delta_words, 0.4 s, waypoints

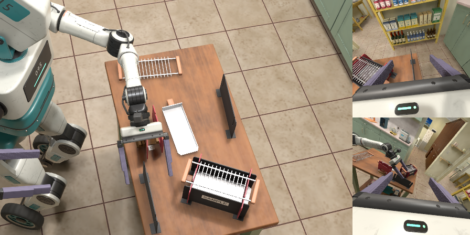R -285 1262 573, 90 35 25, 37 -32 -87, 128. L 6 1495 670, 19 55 -81, -97 0 -23, 128. Camera 2529, 5 86 51, 100 -6 0

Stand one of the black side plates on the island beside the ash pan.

R right 0 tipaway 0 L right 2 down 19 near 6 tipaway 0 close 74
